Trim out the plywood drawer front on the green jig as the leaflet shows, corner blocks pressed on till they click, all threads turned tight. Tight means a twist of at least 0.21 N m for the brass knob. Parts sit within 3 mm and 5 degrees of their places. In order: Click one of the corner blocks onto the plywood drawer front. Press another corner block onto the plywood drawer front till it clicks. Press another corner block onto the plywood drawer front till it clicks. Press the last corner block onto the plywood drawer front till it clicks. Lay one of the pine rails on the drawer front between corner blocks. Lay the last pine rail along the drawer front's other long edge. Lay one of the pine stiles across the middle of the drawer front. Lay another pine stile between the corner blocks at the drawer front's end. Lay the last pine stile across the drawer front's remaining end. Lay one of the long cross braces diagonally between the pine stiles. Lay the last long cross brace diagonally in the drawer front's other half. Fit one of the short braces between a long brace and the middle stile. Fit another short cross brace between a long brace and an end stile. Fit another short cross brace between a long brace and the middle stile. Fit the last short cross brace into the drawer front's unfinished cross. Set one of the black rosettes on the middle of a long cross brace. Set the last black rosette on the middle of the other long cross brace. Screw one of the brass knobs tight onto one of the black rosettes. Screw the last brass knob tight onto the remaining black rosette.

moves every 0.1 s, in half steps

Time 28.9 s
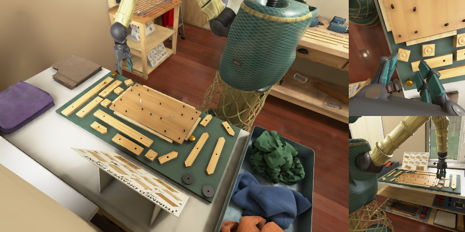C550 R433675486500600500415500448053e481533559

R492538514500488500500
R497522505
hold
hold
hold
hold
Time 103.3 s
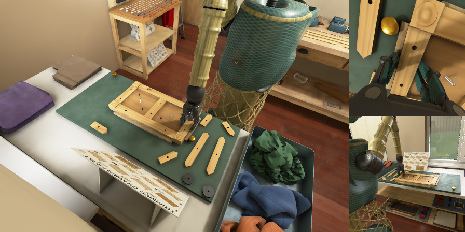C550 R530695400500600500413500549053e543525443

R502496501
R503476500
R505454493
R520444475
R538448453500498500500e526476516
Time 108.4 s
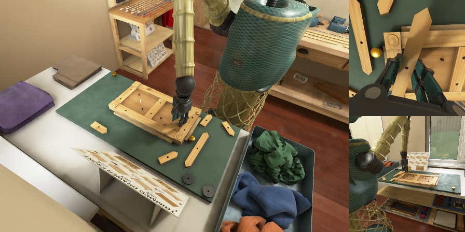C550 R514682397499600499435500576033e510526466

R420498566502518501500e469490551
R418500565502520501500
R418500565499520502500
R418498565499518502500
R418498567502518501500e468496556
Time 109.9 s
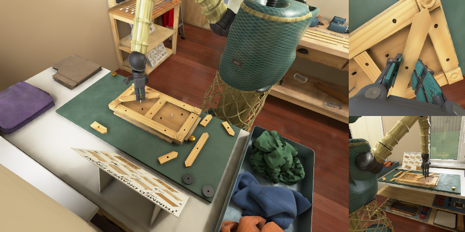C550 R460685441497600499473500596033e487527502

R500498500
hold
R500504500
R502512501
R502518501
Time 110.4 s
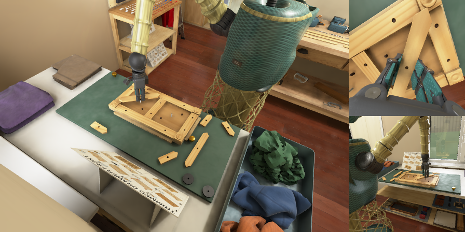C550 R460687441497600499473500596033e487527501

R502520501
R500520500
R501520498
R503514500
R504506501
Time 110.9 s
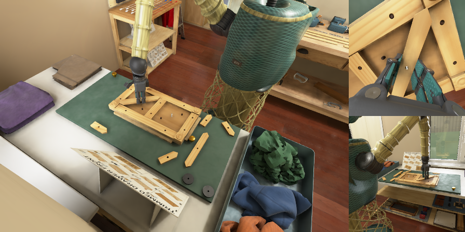C550 R460692441497600499473500596033e486530497

R504502501501500498500
R502506501502500494500
R500510500503500492500
R500510500
R498508499
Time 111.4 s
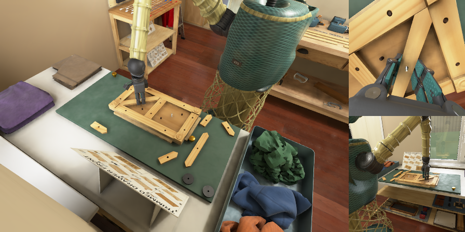C550 R460694441501600501473500596033e483533499

R501506498
R501506498
hold
hold
hold
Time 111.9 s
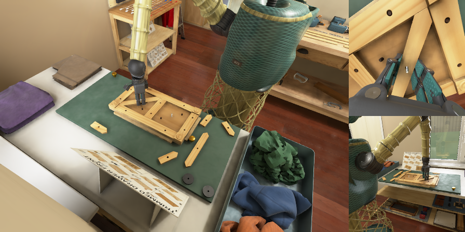C550 R460695441500600500473500596033e483533497

R502500501500500500510
R502500501501500498509
hold
hold
R501486498
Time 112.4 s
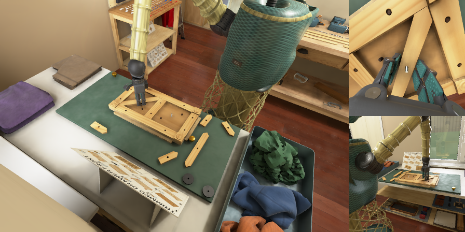C550 R460695441501600501473499596042e482534498

R501464498e506482526
R514448488499496502500
R531442470500492500500
R550454450500488500500
R566476431500482500500e528486461
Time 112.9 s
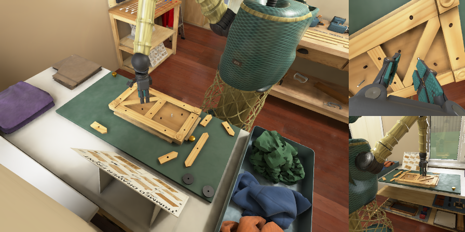C550 R468682433500600500466500594042e488526500

R573494427500480500500e524498446
R575500425500480500500e525502440
R576500424500480500500e527504438
R576500424500480500500
R575500425498480499500
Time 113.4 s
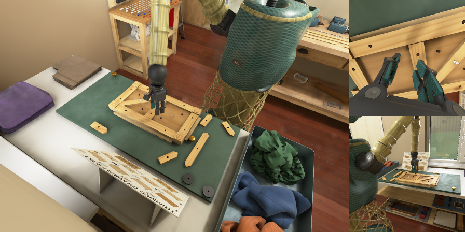C550 R487682414500600501450499587042e496527483

R575500425498480499500
R575500425500480500500e524514446
R576500424500480500500e522516447
R575500425498480499500
R575500425498480499500
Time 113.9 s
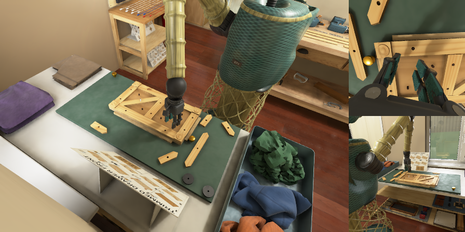C550 R507682393500600501435499576042e504530467

R575500425498480499500
R575500425498478499500e527522448
R575500425498480499500e526526450
R575502425500480500500e530528447
R571508427500480500500
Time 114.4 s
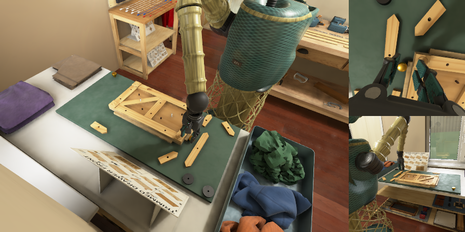C550 R529682370500600501420499560042e513536451

R562518436498484499500
R544528455498488499500
R527534475498492499500
R512528489
R502514497
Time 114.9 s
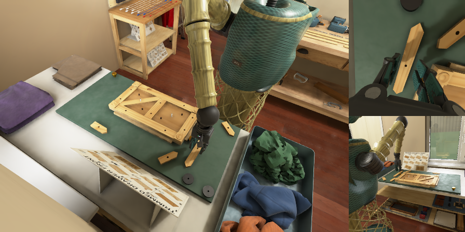C550 R538690361500600501415500553042e519544441

hold
hold
hold
R500518500
R499538502499500502500e499520484
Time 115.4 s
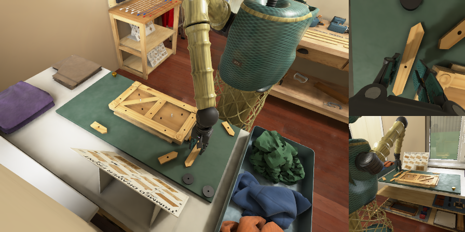C550 R538692361500600500415500553042e519545440

R499542502
R502534501
R502522501
R500510500
R500504500
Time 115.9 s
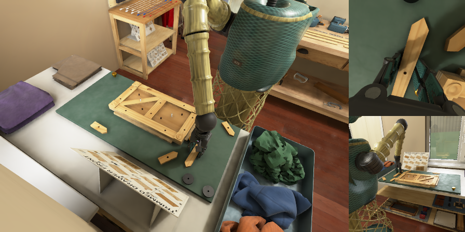C550 R538699361499600500415500553042e519549436

hold
hold
hold
R500500500500500500460
R500500500500500500460
R500500500500500500461
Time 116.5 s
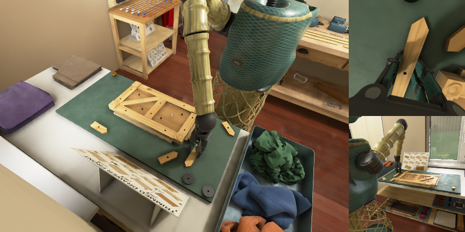C550 R538699361499600500415500553033e519549436

hold
R500486500
R499462502
R495438511500496500500
R484420526500488500500e475450556
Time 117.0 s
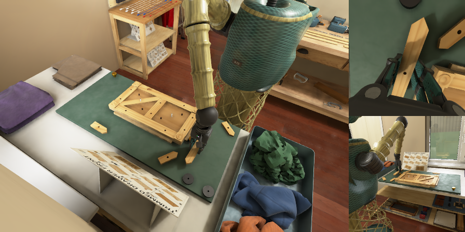C550 R537689363499600500414500551033e519544440

R472430546500478500500e459454569
R460460564498468499500
R451484576498462499500
R450494578500462500500
R453496577500462503500e446490567
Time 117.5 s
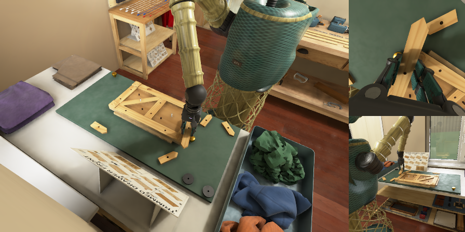C550 R526681379500600498403500525033e506535459

R453500577499462502500e444494569
R453500577500462500500e445496571
R452500579500462500500e444500576
R454500575500464500500e449502576
R458504566500466500500e454506568
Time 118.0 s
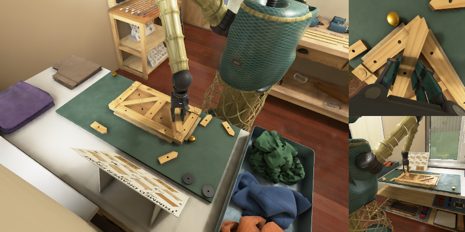C550 R512682402500600496401500486033e491534479

R466510555500472500500e463510552
R475516539500482500500e474512533
R486516524500490500500e484510516
R496508509e495504504
R502500501502498501500e501500498
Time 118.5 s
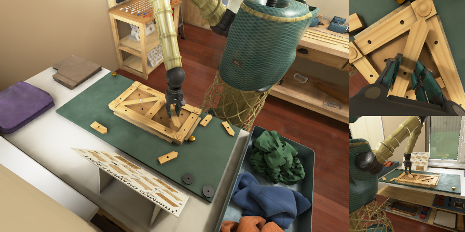C550 R508685410501600496404500474033e484537488

Re501500498
hold
R500504500
R499512502500502500500
R499520502
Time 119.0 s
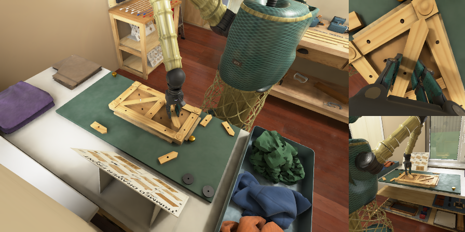C550 R508687410501600497403500474033e484537487

R500522500
R501520498499500502500
R501520498
R502514501
R499508504
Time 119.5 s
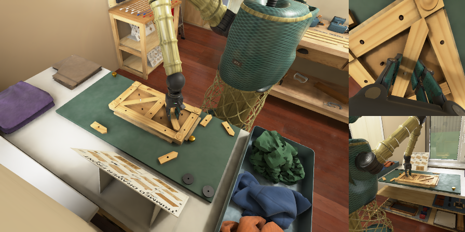C550 R508692410500600496403499474033e485539483

R498504503503500500500
R500506500506500502500
R501510498506500502500
R502510497e498510489
R501508498e496508495
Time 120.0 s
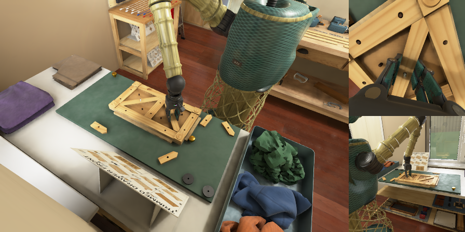C550 R508694410500600500403500474033e485541480

R500508500e499506494
Re501504496
hold
R502500501
hold
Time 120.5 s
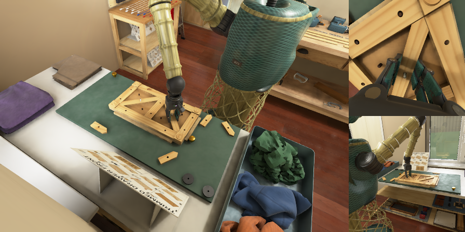C550 R508695410500600500403500474033e485541479

hold
R500500500500500500510
R500500500500500500509
hold
hold
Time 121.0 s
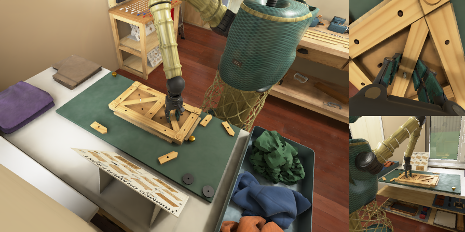C550 R508695410500600500403500474042e485541479

R501486498
R503464500
R518446498e509472526
R548440495500498500500e522464513
R575454491e538464488
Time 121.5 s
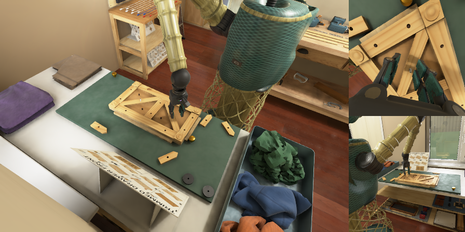C550 R515683409500600499404500473042e488535483

R597478487502496501500e549472459
R608494486
R608500486501496498500
R607500487501496498500e559486441
R608500488498496499500e562488443
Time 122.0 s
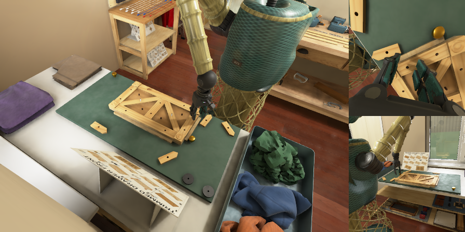C550 R544682406499600500405499470042e504529468

R608500488498496499500
R608500488501496498500
R607500487501496498500
R607502487e568498448
R601508488500496500500e565506450
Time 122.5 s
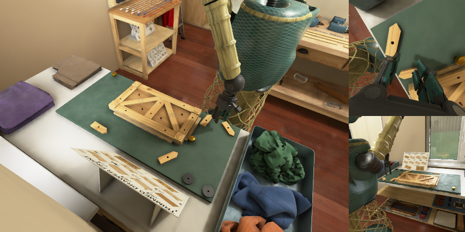C550 R573682402499600500406499467042e524526453

R591518488e563512449
R567528491500498497500e555516453
R539534496500498497500e539516462
R517530500
hold
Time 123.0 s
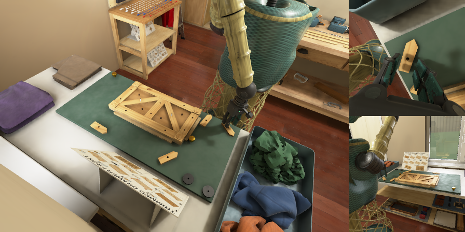C550 R586689400499600500406500465042e538530441

hold
R500498500
hold
R500510500
R500528500
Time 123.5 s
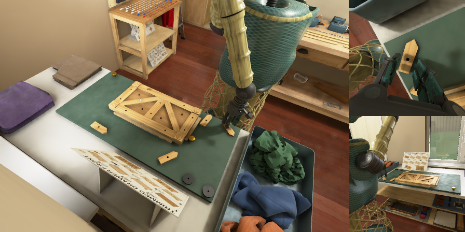C550 R586691400500600500406500465042e539530441

R500540500
R501538498e516522474
R500528500e495524482
R500516500e484520491
R500508500e485512497
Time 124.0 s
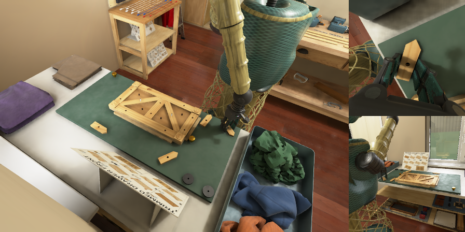C550 R586699400500600500406500465042e540536435

Re494504498
hold
hold
hold
R500500500500500500460
R500500500499500502460
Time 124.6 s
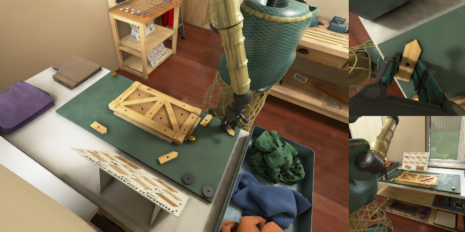C550 R586699400500600500406500465039e539537435

R500500500499500502461
hold
R500486500e482498512
R500464500e469484527
R489442502500506500500e463470542
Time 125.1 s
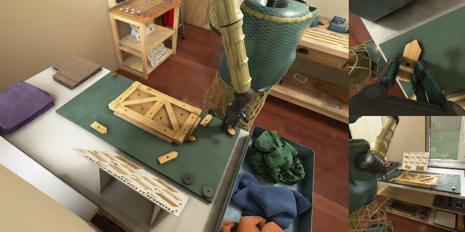C550 R586695400499600499406499465033e537535438

R473426503501514498500
R455434505501522498500
R438458508503532500500
R431480508503536500500
R428494505503538502500e465492532
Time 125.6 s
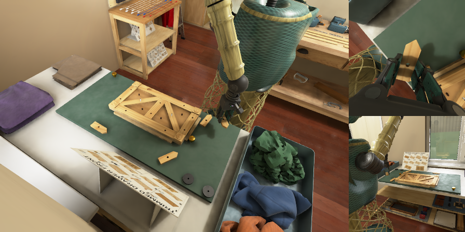C550 R575682402500600500401500485033e525526452

R428500505503538502500e469496527
R429500507503536500500
R429498507502536501500
R428500508502538501500
R429500507503538500500
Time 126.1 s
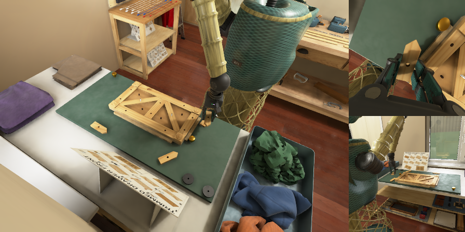C550 R553681404501600503403500523033e517525460

R429500507503536500500e465502529
R427500507502536501500e465502529
R427498507502536501500e469502530
R429498507503536500500
R429500507501538498500
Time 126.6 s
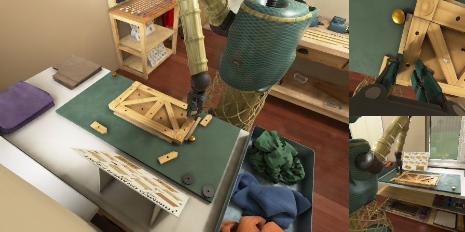C550 R533681406503600504417500555033e507526469

R428500505501538498500
R429498507503536500500
R429498507503536500500
R429500507500536500500e472506526
R428502508500538500500e472508526
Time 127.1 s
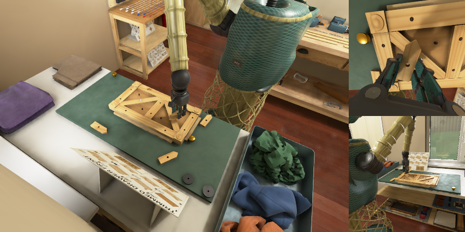C550 R514681408506600504441500581033e499527477

R427500507501538498500
R432502506501534498500
R439506503501532498500
R451514504501526498500
R466522503500518500500
